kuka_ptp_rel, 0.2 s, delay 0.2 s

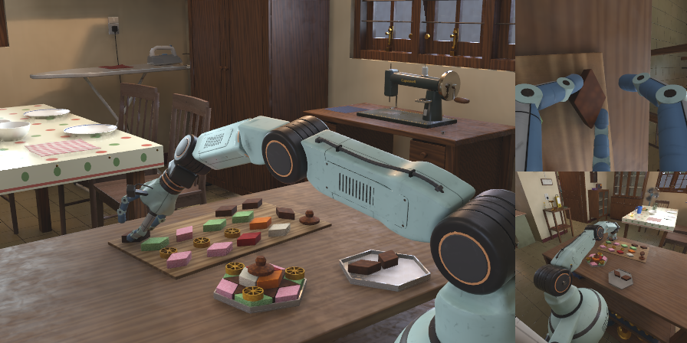R joints 103 75 36 48 42 4, -147 -849 38, 22 -64 -74, -71 -62 33, 47, tips 0 -31 147, 27 16 147, -28 17 147. Torso joints 154. Base. Camera 846 243 551, -78 -57 -25, -59 81 -1

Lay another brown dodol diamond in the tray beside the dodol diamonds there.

GRIP(25.4)
SET_thumb({thumb_x 0.0, thumb_y 3.1, thumb_z -1.5})
SET_index({index_x -4.4, index_y -2.7, index_z -1.9})
SET_middle({middle_x 4.4, middle_y -3.2, middle_z -2.4})
